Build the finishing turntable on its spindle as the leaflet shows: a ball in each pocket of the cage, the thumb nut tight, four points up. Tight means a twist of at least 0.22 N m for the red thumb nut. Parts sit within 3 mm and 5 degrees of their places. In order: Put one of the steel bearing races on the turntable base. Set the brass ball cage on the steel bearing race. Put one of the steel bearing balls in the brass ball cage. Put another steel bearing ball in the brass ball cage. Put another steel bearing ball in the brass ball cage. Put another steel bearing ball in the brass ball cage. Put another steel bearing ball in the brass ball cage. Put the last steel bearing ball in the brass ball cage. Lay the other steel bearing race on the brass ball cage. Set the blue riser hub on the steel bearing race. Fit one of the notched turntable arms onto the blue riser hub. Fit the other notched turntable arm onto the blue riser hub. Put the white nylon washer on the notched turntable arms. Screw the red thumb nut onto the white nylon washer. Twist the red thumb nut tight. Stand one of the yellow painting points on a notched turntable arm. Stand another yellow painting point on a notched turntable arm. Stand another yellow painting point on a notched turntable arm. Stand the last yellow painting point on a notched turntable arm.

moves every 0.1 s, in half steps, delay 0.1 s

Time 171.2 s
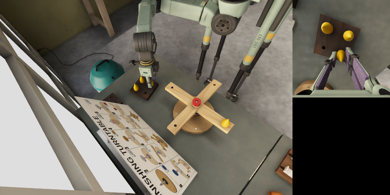C557 R486654370500600500525500597024e497603458

R534424488
R556420483
R570430479
R582440474
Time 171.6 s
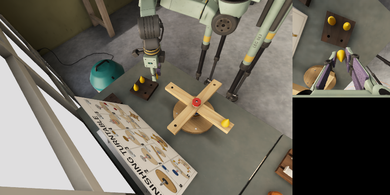C557 R495637367499600500525500597024e498594456

R588450472
R591460473
R596464469
R599470469e498464450
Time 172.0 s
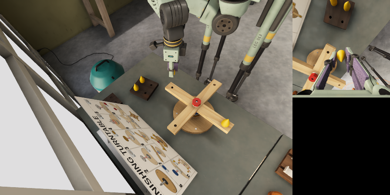C557 R517626360499600500525500597024e498581446

R599478469
R600486468e499468439
R602494467499500498500e490490421
R600504468e492494417
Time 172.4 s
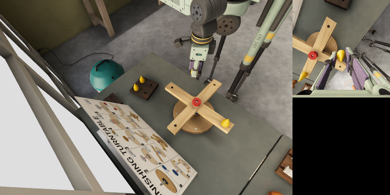C557 R537622354499600501525500597024e499575436

R591516470e493500415
R572522478e490516424
R540526488
R513522494
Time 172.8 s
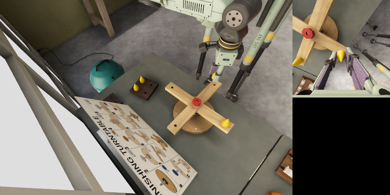C557 R554626349499600501524500597024e497575418

R503512497
hold
R500500500
hold
R500506500
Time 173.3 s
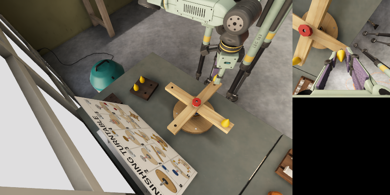C557 R555628348500600500525500597024e497576416

R501520502499500498500
R500528503
R498524501
R500518500
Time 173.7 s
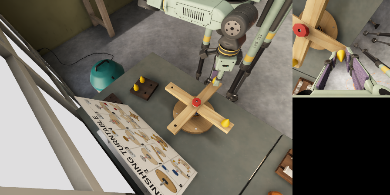C557 R555632348501600500525500597024e496578416

R500516500
R500512500
R500506500
hold
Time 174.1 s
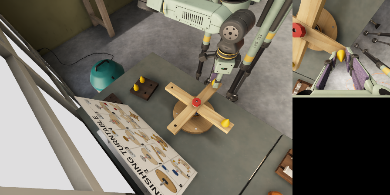C557 R555635348501600500525500597024e495579416

hold
R502502499500502500500
R502506496
R502506496500502500500
R502502499500502500513
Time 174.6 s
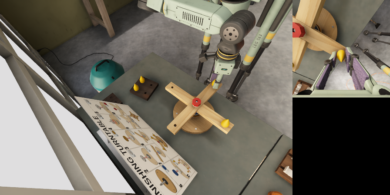C557 R555636348501600500526500597024e495579415

R500500500500500500500
hold
hold
hold
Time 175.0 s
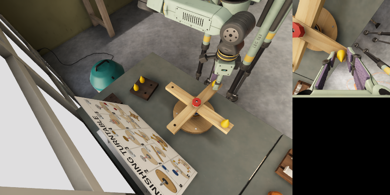C557 R555636348501600500526500597036e495578415

hold
R500496500
R500474500e500498500
R498452501
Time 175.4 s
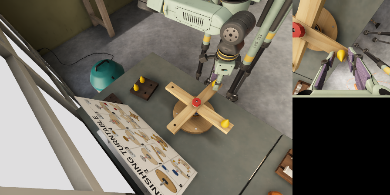C557 R555635348501600500526500597037e496578415

R487444506
R469446512
R440466521
R411488531e487540570
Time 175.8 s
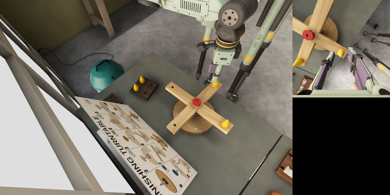C557 R551624350501600499526500597037e496576419

R399504538e486552578
R401514537e495544576
R401518537e511516581
R399520538e519508580
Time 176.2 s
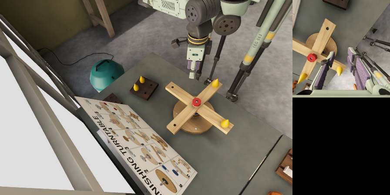C557 R526625358501600499526500597037e495586441

R402520535501500502500e525494572
R402522535e522500559
R401524537
R402526535e514512543
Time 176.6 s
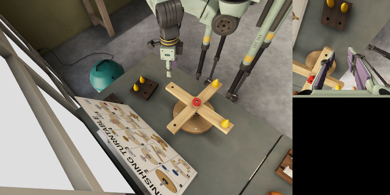C557 R505630366501600499526500597037e499589454

R402530535e519496536
R404530534
R407534534
R414538531
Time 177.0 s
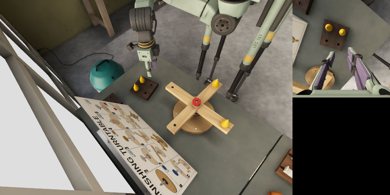C557 R486636373501600499526500597037e501590460

R438538522
R468530511
R485518504
hold
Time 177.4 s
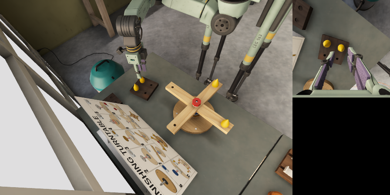C557 R474643377501600499526500597037e501595462

R500500500501500502500
hold
R500504500
R499520498
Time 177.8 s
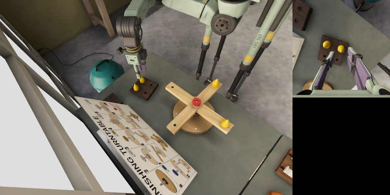C557 R474643378500600500526500597037e501595462

R499536498
R502546499
R500548500
R500538500
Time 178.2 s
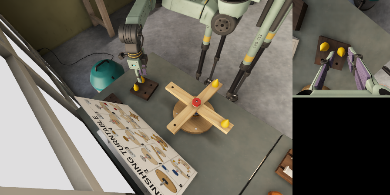C557 R474651377500600500526500597037e500598463

R500526500
R500512500
hold
hold
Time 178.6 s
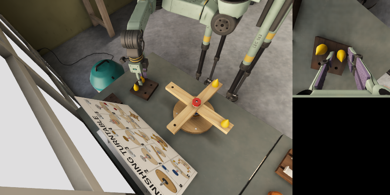C557 R474656377500600500526500597037e500601463

R500500500501500502481
hold
R500500500500500500500
hold
hold
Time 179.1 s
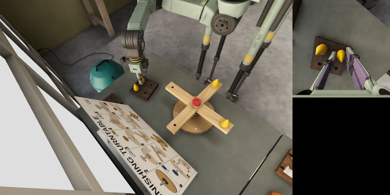C557 R474656377500600500526500597025e500601463

hold
R500496500500500500492
R500478500
R502456496
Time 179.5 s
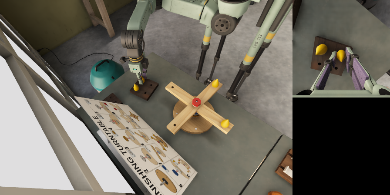C557 R474656377500600500526500597024e500600463

R510440481
R521438460
R529446438e480472444
R535458423
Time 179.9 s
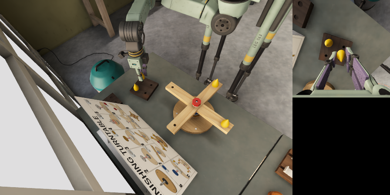C557 R477644373500600500526500597024e499594459

R540466416
R545468412
R545472412
R542476415
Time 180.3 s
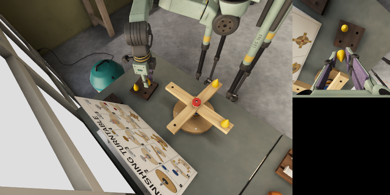C557 R485636355500600501526499597024e495588443

R542478412
R542478412
R543478411
R545480412e505490414
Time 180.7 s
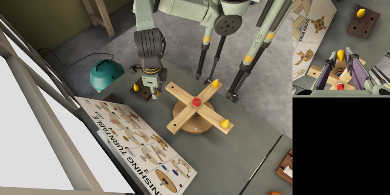C557 R495630335500600501526499597024e494583424

R543482414e509494413
R543486414
R540490419498500501500
R534496431
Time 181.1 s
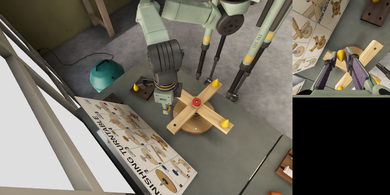C557 R504626316501600501526499597024e496580403

R522508457
R511516481
R502512496
hold
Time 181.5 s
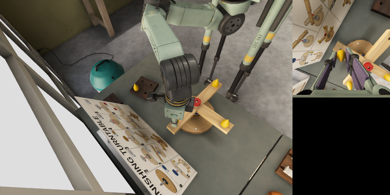C557 R510627305500600501526499597024e499581393

hold
hold
R499514498
R497526500499500498500
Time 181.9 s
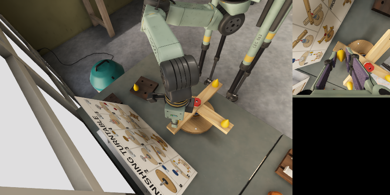C557 R510628305500600500526500597024e499581393

R498526501
R500520500
R500518500
R500516500
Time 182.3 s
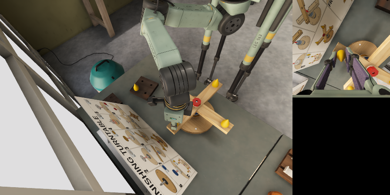C557 R509634305501600500526500597024e498583394

R500510500
hold
hold
hold
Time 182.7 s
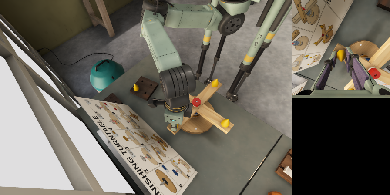C557 R509635305501600500526500597024e497584394

R500502500
R500506500
hold
R500502500500500500513
hold
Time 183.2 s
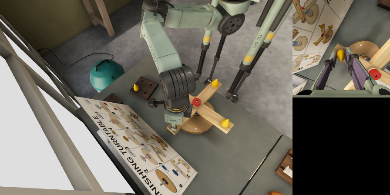C557 R509636305501600500526500597024e497585394

hold
hold
hold
hold
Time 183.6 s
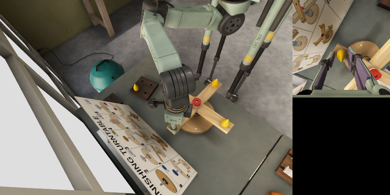C557 R510636305501600500526500597037e497585394

R500496500
R500474500
R498450504
R491434515
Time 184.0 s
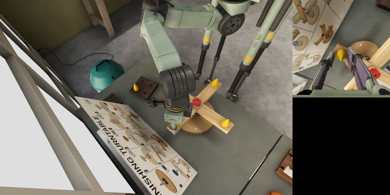C557 R509634305501600500526500597037e497584394

R477434529
R460452556
R445476575e484498572
R440496585e481510582
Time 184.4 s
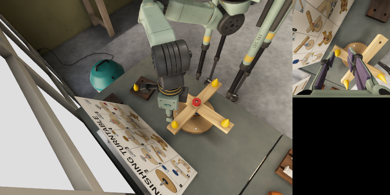C557 R504621312500600500526500597037e498578401

R438510586e486512584
R442518583e489516581
R442526583e491522577
R442534581
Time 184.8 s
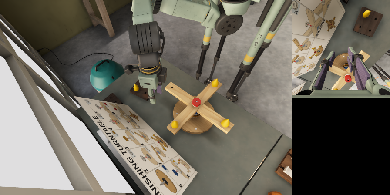C557 R491622331500600499526501597037e494581419

R442538581
R443542579
R445548578
R445552575
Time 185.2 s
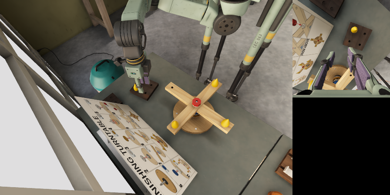C557 R478630349501600499526501597037e494586436

R452552567
R463542550501500502500
R478530533
R490514516
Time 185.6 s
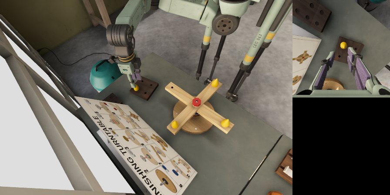C557 R468641364500600499526500597037e495593449

hold
hold
hold
R500518500
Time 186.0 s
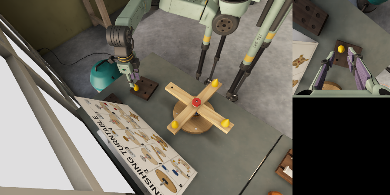C557 R466643366500600500526500597037e496594450

R500538500
R500548500e495530504
R502548499
R500540500
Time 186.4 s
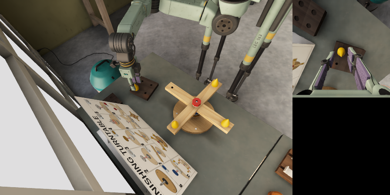C557 R466651366500600500526500597037e495598451

R500524500
R500512500
hold
hold
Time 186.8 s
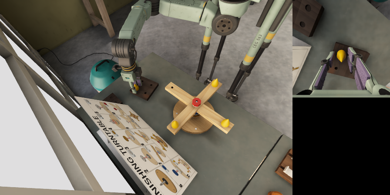C557 R466656366500600500526500597037e494601451

R500498500500500500481
hold
hold
hold
hold
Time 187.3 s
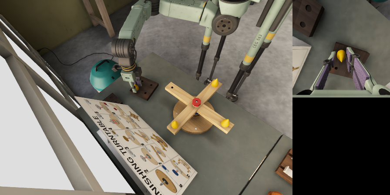C557 R466656366500600500526500597025e495601451

hold
R500496500500500500492
R500476500
R504452499
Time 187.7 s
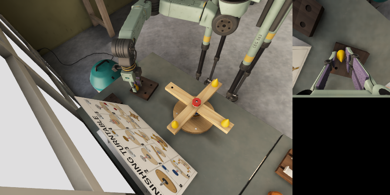C557 R466656366500600500526500597024e495601451

R522432492
R543424483
R565434476
R581444470
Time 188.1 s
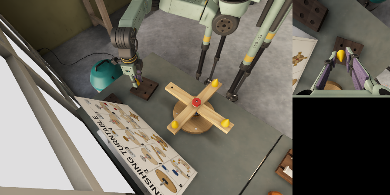C557 R471642364500600500526500597024e496593450

R586456469
R587460468
R590464468e500474472
R590468468e499476467
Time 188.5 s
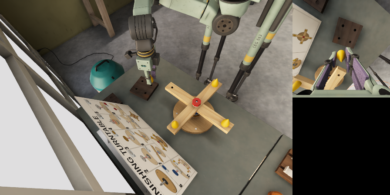C557 R490631357499600500526500597024e497585446

R586476469e499476464
R575486472
R549502481
R521516491
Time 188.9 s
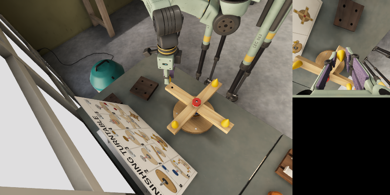C557 R508626351499600500526500597024e497580439

R506514498
hold
hold
hold
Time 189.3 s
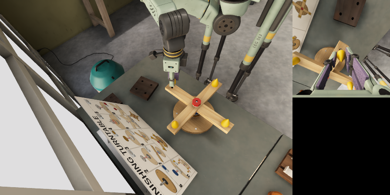C557 R511628350500600500526500597024e496580437

R496514498
R495526497
R497526497
R500522500
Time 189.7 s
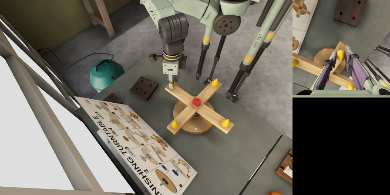C557 R511632349500600500526500597024e496581437

R500518500
R500514500
R500508500
hold
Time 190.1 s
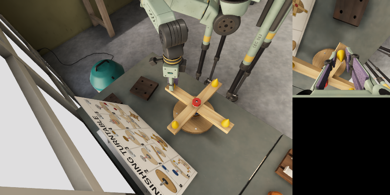C557 R511635349500600500526500597024e495583437

hold
R501504502500502500500
R503506503
R503506503500502500500
R501502502500502500513
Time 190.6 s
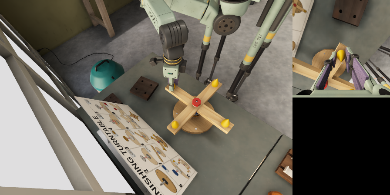C557 R511636349500600500527500596024e495583438

hold
R500500500
hold
hold
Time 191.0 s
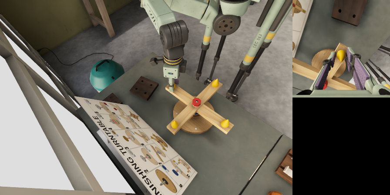C557 R511636350500600500528500596037e495583438

hold
R500496500
R500478500
R502454499
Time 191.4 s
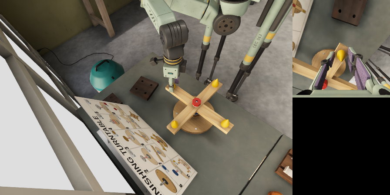C557 R511636350500600500528500596037e495583438

R509430495
R521416488500500500540
R538422477500500500540e512462464
R558432466500500500540e510466448
